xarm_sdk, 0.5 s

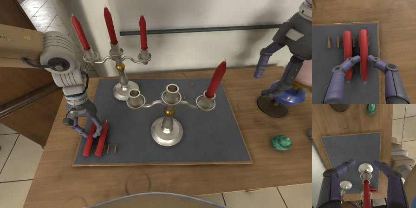R 345 -261 281, 0 0 -100, -99 11 0, 41, tips 0 -29 146, 0 29 147. L 327 237 36, -34 0 -94, 0 100 0, 15, tips 0 16 146, 0 -15 147. Base. Head -1 54. Camera 99 -1 533, 59 -1 -81, -1 -100 0
right.set_servo_cartesian([345.1, -261.0, 281.3, -179.8, 0.1, -96.5])
right.set_gripper_position(280)
right.move_thumb(0.0, -29.2, 145.7)
right.move_index(0.0, 28.9, 146.6)
left.set_servo_cartesian([327.0, 237.2, 35.7, 179.8, -19.9, 179.9])
left.set_gripper_position(98)
left.move_thumb(0.0, 15.8, 145.8)
left.move_index(0.0, -15.3, 146.6)
base.move(0.0, 0.0, 0.0)
head.move(-0.7, 53.7)

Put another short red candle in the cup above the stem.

right.set_servo_cartesian([344.7, -261.0, 281.5, -179.8, 0.1, -96.5])
right.set_gripper_position(282)
right.move_thumb(0.0, -29.3, 145.6)
right.move_index(0.0, 29.3, 146.5)
left.set_servo_cartesian([327.4, 228.5, 147.8, 193.3, -14.1, 167.1])
left.set_gripper_position(1)
left.move_thumb(0.0, 5.3, 141.4)
left.move_index(0.0, 1.6, 139.6)
